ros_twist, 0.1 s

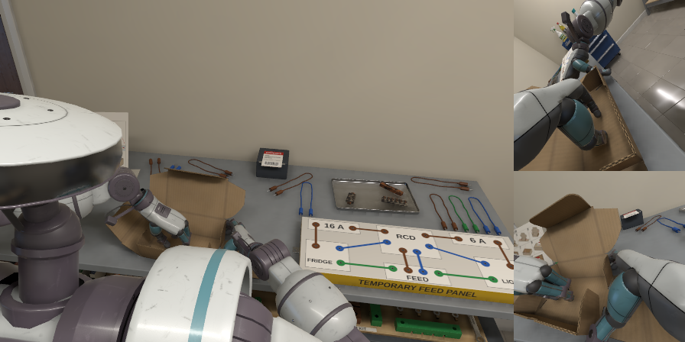R 651 -65 880, 8 80 -60, 99 -10 0, 119, tips 20 -37 138, 30 157 133, 5 154 137. L 650 51 884, 22 -3 -97, 8 100 -1, 17, tips 20 -31 153, 23 -84 154, 9 -54 91. Base. Camera -223 -279 1711, 85 9 -53, 12 -99 3

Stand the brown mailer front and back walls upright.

right_twist: {linear: {x: -0.002, y: -0.004, z: -0.006}, angular: {x: 0.00, y: 0.00, z: 0.00}}
right_gripper: {position: 0.119}
right_thumb: {thumb_x: 0.000, thumb_y: 0.000, thumb_z: 0.000}
right_index: {index_x: 0.000, index_y: 0.000, index_z: 0.000}
right_middle: {middle_x: 0.000, middle_y: 0.000, middle_z: 0.000}
left_twist: {linear: {x: 0.000, y: 0.000, z: 0.000}, angular: {x: 0.00, y: 0.00, z: 0.00}}
left_gripper: {position: 0.020}
left_thumb: {thumb_x: 0.000, thumb_y: 0.000, thumb_z: 0.000}
left_index: {index_x: 0.000, index_y: 0.000, index_z: 0.000}
left_middle: {middle_x: 0.000, middle_y: 0.000, middle_z: 0.000}
cmd_vel: {linear: {x: 0.000, y: 0.000}, angular: {z: 0.00}}
